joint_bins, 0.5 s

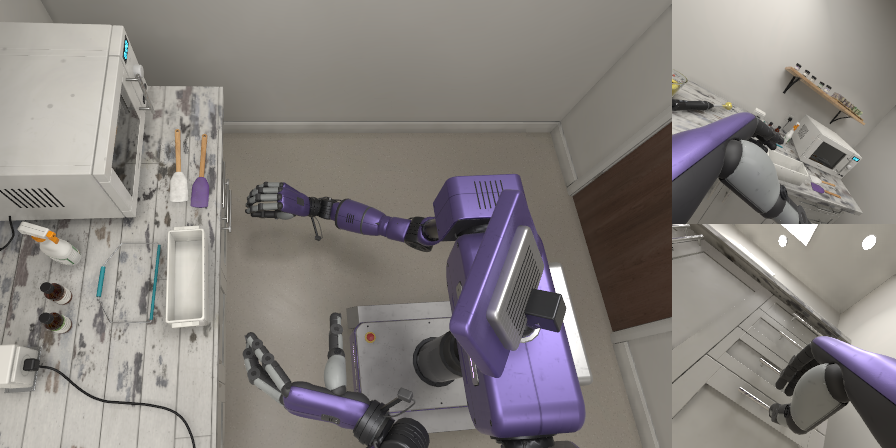R joints 8 11 27 64 -26 53 37, 761 -658 431, 96 0 -30, 30 0 96, 33, tips 26 52 218, 37 111 220, 7 111 219, -22 112 213, -49 116 191. L joints 75 23 -32 140 41 -90 117, 631 -10 1186, 21 -92 -32, -98 -21 -5, 168, tips 26 18 216, 37 -182 218, 7 -183 219, -22 -184 213, -49 -181 180. Torso joints 248. Camera 669 168 2274, -13 -38 -92, -99 8 11

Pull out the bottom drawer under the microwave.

169 134 124 65 131 157 108 49 128 128 128 128 128 128 128 128 128 128 128 128 128 128 128 128 128 128 128 128 128 128 255 128 128 128 128 128 128 128 128 128 128 128 128 128 128 128 128
